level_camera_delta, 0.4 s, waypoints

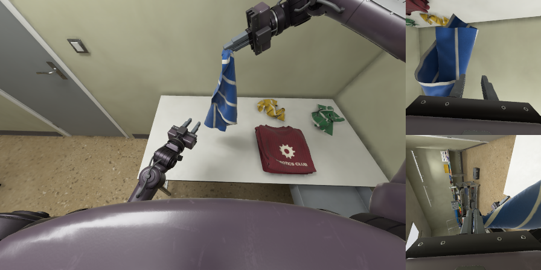R 79 211 455, -89 43 -16, 42 91 7, 3. L -40 482 371, 44 15 88, -89 0 45, 34. Base. Head 0 57. Camera 1636, 0 84 54, 100 0 0

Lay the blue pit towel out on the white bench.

R501500500500500500498 L545488505501483499496 B500500500
